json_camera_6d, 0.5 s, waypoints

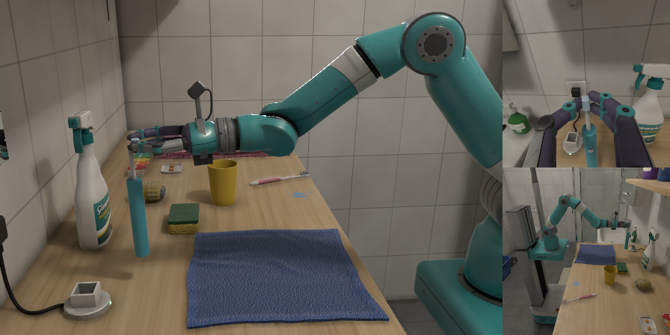R -180 -36 707, -98 11 -16, -18 -32 93, 5, tips 0 -10 121, 10 9 123, -10 9 123. Camera 443, 0 -95 -32
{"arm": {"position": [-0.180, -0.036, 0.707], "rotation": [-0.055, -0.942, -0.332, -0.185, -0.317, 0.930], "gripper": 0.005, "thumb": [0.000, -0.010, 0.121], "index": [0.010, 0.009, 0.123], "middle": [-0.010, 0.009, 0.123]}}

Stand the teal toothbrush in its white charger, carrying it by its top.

{"arm": {"position": [-0.242, -0.016, 0.644], "rotation": [-0.054, -0.942, -0.331, -0.184, -0.317, 0.930], "gripper": 0.000, "thumb": [0.000, 0.000, 0.117], "index": [0.010, 0.000, 0.119], "middle": [-0.010, 0.000, 0.119]}}
